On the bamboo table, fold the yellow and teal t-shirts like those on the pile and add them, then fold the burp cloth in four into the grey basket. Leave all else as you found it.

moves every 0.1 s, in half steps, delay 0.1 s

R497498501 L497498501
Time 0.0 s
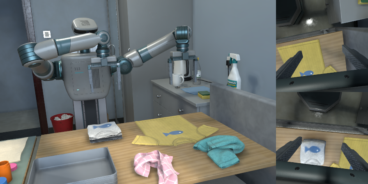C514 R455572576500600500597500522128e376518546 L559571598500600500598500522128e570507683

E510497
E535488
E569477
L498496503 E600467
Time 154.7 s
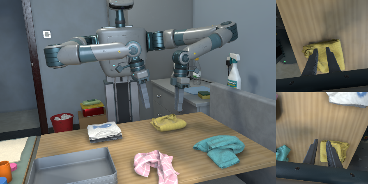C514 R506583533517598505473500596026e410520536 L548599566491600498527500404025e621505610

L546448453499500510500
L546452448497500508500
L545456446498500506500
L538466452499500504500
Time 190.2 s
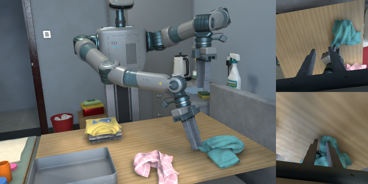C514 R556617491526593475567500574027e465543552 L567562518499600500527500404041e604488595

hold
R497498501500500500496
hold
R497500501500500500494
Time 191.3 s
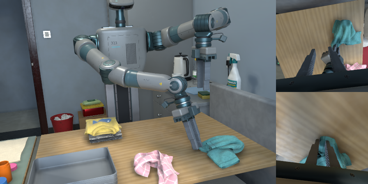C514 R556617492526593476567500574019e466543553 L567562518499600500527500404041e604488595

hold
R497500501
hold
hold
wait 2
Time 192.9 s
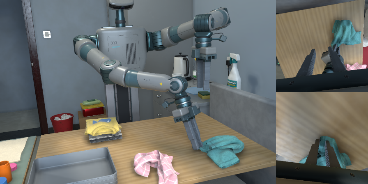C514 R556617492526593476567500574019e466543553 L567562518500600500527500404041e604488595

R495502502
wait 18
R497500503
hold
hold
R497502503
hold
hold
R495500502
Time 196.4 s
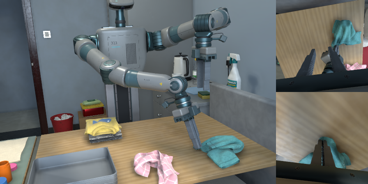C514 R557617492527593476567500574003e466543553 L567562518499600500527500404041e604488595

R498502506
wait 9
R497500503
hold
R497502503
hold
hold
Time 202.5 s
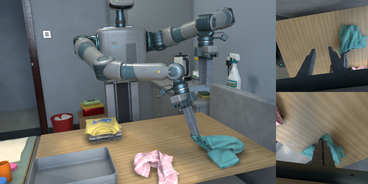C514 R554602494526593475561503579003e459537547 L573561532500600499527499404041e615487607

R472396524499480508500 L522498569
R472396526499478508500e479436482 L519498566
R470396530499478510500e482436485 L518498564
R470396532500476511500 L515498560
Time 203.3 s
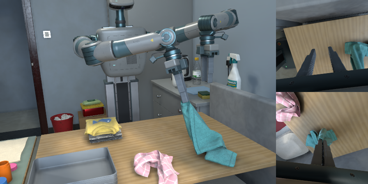C514 R546569502523595480541510591003e450518541 L580561552500600499527499404041e626488624

R469400540502476511500 L505498534
R469400540502472511500 L505498529
R470400542504470514500e506432506 L503498527
R469400544505470515500e509430510 L503498522
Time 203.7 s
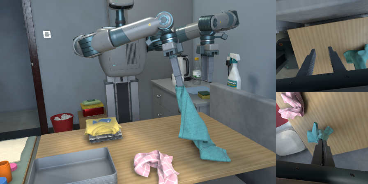C514 R541554508519597483528511595003e448509541 L581562557500600500527500404041e628490628

R471402545505470515500e511430512 L502496520
R471402547505470515500 L502498520
R471402547505470515500e513430517 L501498515
R471402547505470515500e509416522 L500498513
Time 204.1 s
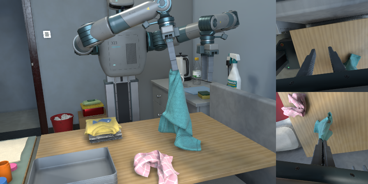C514 R537540514515598487513511599003e448498542 L582561560500600500527500404041e629490631

R471402547507470515500e506402530
R471402547508472513500e509392535
R471400547510472514500e513390543 L498498506
R471402547510474514500e515396548
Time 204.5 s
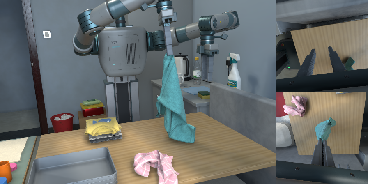C514 R533523522508599493494507600003e449483546 L582561562500600500527500404041e630490632

R473414539511478512500e522410546
R480432533509484510500e521432542
R486456521506490506500e518458528
hold
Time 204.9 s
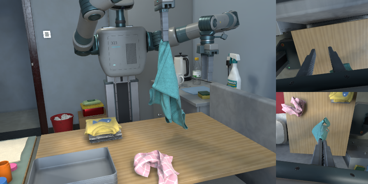C514 R529509528501600499480501598003e450468553 L582562562500600500527500404041e630490633

R494490504
hold
hold
L497496501
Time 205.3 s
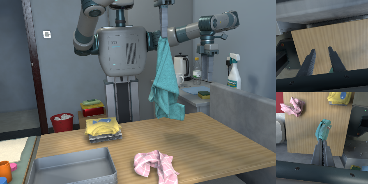C514 R528507529500600500478499598002e451465555 L582562562500600500527500404041e630490632

hold
hold
L496496501
hold
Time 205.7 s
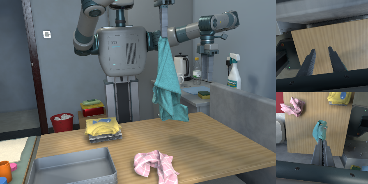C514 R528507529500600500478500598002e451465555 L582561562500600500527500404041e630490632

L496496501
hold
hold
hold
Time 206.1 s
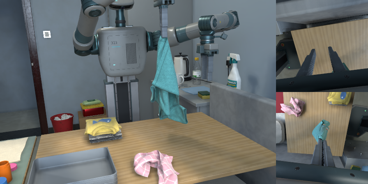C514 R528507529500600500478500598002e451465555 L582561562500600500527500404041e630490632

hold
hold
hold
hold
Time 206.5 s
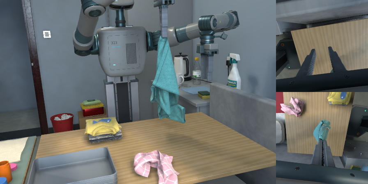C514 R528507529500600500478500598002e451465555 L582561562500600500527500404041e630490632

hold
hold
hold
hold
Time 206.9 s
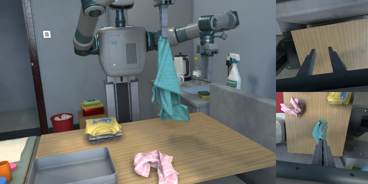C514 R528507529500600500478500598002e451465555 L582561562500600500527500404041e630490632

hold
hold
hold
hold
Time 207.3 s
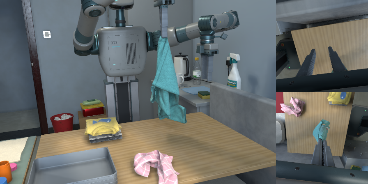C514 R528507529500600500478500598002e451465555 L582561562500600500527500404041e630490632

hold
hold
hold
hold
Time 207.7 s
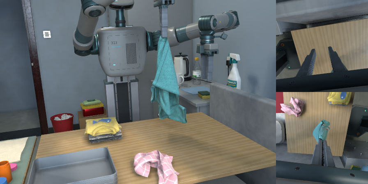C514 R528507529500600500478500598002e451465555 L582561562500600500527500404041e630490632

hold
hold
hold
hold
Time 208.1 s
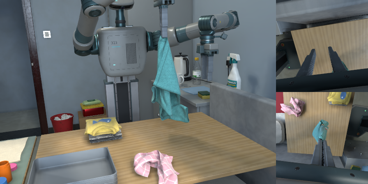C514 R528507529500600500478500598002e451465555 L582561562500600500527500404041e630490632

hold
hold
hold
hold
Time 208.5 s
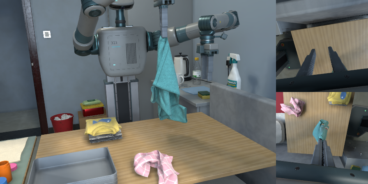C514 R528507529500600500478500598002e451465555 L582561562500600500527500404041e630490632

hold
hold
hold
hold
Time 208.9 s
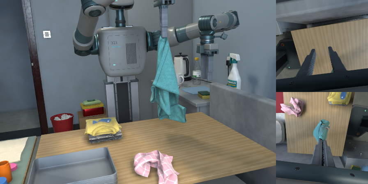C514 R528507529500600500478500598002e451465555 L582561562500600500527500404041e630490632

hold
hold
hold
hold
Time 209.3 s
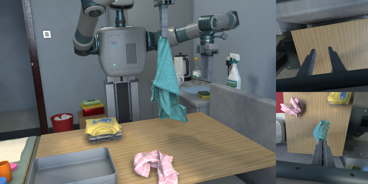C514 R528507529500600500478500598002e451465555 L582561562500600500527500404041e630490632

hold
hold
hold
hold
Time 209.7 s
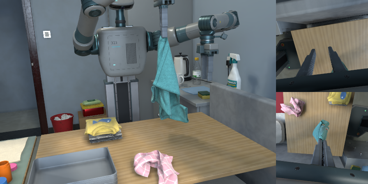C514 R528507529500600500478500598002e451465555 L582561562500600500527500404041e630490632

hold
hold
hold
hold
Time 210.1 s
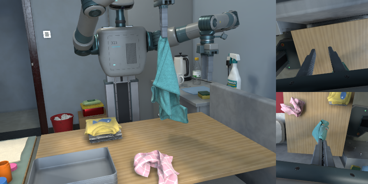C514 R528507529500600500478500598002e451465555 L582561562500600500527500404041e630490632

hold
R495498502500506500500 L495498502499498502500
R493498502500512500500 L495498502499498504500
R494498500500522500500 L493496502497498509500
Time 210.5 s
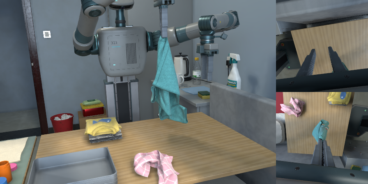C514 R528507529500600500480499598002e451465555 L582561562499600500527500404041e630490632

R492496499500530500500 L492496499496500511500
R492496499498536499500 L490496499495500515500
R490496499498538499500 L488496498495500515500
R490498499500538500500 L488494498495498515500
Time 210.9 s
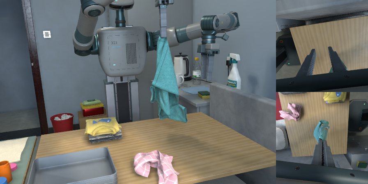C514 R528507529500600500493500600003e450465555 L581561561494600498527500404041e631491634

R490498499500538500500 L488494498495498515503
R490498499500538500500 L488494498495498515500e507506517
R490496499500538500500e498494506 L486494497495500515500
R490496499500538500500 L486492497495500515500
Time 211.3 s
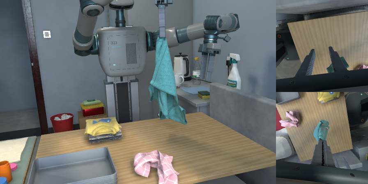C514 R527507528500600500514500599002e449464554 L579561561485599495528499404044e632493638

R490496499500538500500 L484492497493500514500
R491496497498538499500 L484492497493498514500
R491498497498538499500 L485494495495498515500
R490498499501538498500 L485494495495498515500
